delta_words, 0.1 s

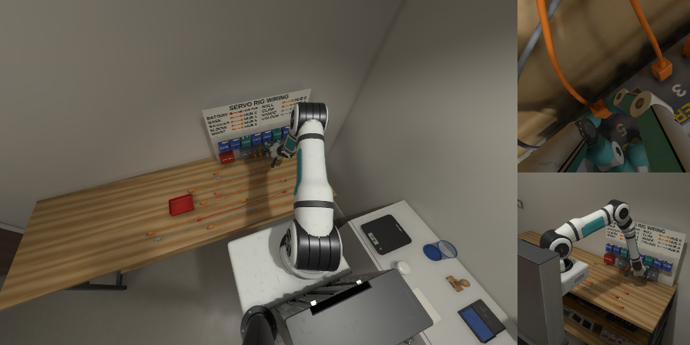R 84 896 782, -32 74 60, -20 -67 72, 38, tips 0 28 100, 15 -4 147, 16 22 108, -15 20 107, -11 -3 145. Camera 950, 0 83 56, 100 0 0

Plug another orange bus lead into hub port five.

R left 1 up 1 away 5 tipaway 1 open 1t500500500i488502494m500500500r500500500l511501494
